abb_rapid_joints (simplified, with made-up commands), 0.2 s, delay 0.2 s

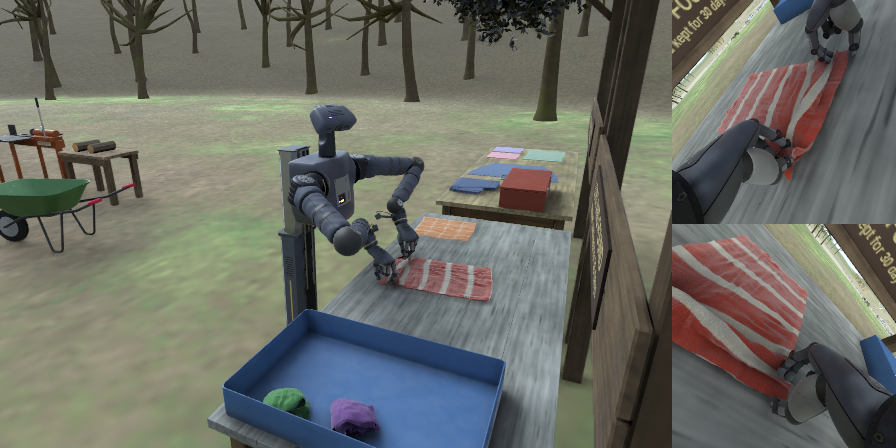R joints 74 35 -114 139 23 -98 111, 350 -109 821, -1 -8 -100, 100 -2 -1, 30, tips 15 24 124, 24 70 125, 7 70 125, -10 40 66, -21 39 60. L joints 82 57 -122 141 17 -54 75, 351 132 823, 1 0 -100, -82 57 -1, 0, tips 21 -50 121, 27 -63 127, 4 -42 118, -11 -43 56, -22 -42 51. Torso joints 669. Base. Camera 926 -1568 1616, -44 83 -34, 88 47 -2
T_ROB_R: MoveAbsJ [73.6,34.6,-113.6,139.1,23.5,-97.6,110.8], v10, fine, tool0;
T_ROB_R: g_MoveTo 30.4;
T_ROB_R: Set_thumb [15.3,24.2,124.0];
T_ROB_R: Set_index [23.6,69.5,125.1];
T_ROB_R: Set_middle [6.5,69.6,124.9];
T_ROB_R: Set_ring [-10.0,40.1,65.8];
T_ROB_R: Set_little [-21.4,39.4,59.7];
T_ROB_L: MoveAbsJ [82.4,56.9,-122.3,140.7,17.3,-54.3,74.9], v10, fine, tool0;
T_ROB_L: g_MoveTo 0.0;
T_ROB_L: Set_thumb [21.0,-49.8,121.0];
T_ROB_L: Set_index [26.9,-62.8,126.6];
T_ROB_L: Set_middle [4.5,-41.7,117.6];
T_ROB_L: Set_ring [-10.5,-42.8,55.7];
T_ROB_L: Set_little [-21.9,-42.0,51.0];
Set_torso [668.7];
Set_base [0.0,0.0,0.0];

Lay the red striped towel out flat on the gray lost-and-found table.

T_ROB_R: MoveAbsJ [73.8,30.5,-109.4,140.1,31.8,-106.3,111.8], v100, fine, tool0;
T_ROB_R: g_MoveTo 30.1;
T_ROB_R: Set_thumb [15.2,24.4,124.0];
T_ROB_R: Set_index [23.6,69.3,125.1];
T_ROB_R: Set_middle [6.5,69.5,124.9];
T_ROB_R: Set_ring [-10.0,40.0,65.7];
T_ROB_R: Set_little [-21.2,39.4,59.9];
T_ROB_L: MoveAbsJ [82.3,56.6,-122.5,140.5,17.5,-54.2,74.7], v20, fine, tool0;
T_ROB_L: g_MoveTo 0.4;
T_ROB_L: Set_thumb [20.7,-76.9,103.4];
T_ROB_L: Set_index [20.0,-38.1,116.3];
T_ROB_L: Set_middle [4.7,-40.9,117.2];
T_ROB_L: Set_ring [-10.8,-43.0,55.3];
T_ROB_L: Set_little [-21.2,-41.8,51.3];
